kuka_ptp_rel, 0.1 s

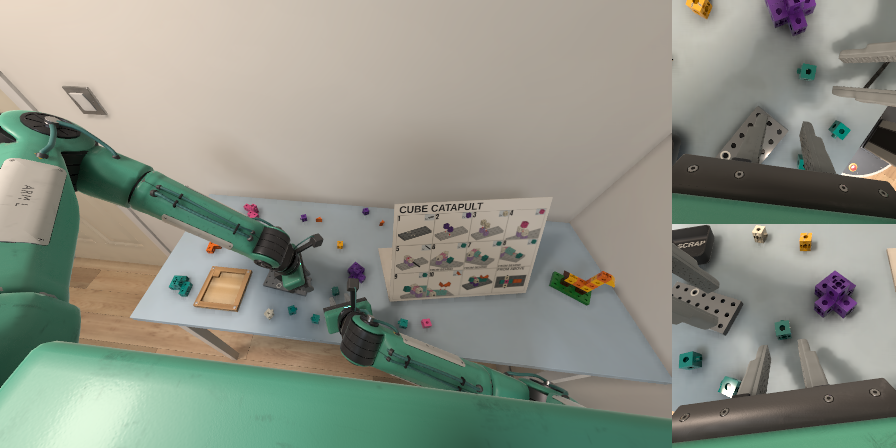R joints 17 22 -73 122 -14 -78 57, 403 28 826, 65 27 -71, 37 -93 -1, 32. L joints 95 37 -133 123 56 -39 -148, 438 124 854, 13 -28 -95, -93 -37 -1, 38. Torso joints 701. Base. Head 6 50. Camera 131 9 1488, 64 7 -77, 11 -99 0

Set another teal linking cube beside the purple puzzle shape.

R: PTP_REL {A1 0.17, A2 -0.56, A3 0.27, A4 -1.37, A5 0.01, A6 0.49, A7 0.16}
L: PTP_REL {A1 0.01, A2 0.01, A3 -0.02, A4 -0.02, A5 0.04, A6 0.04, A7 -0.05}
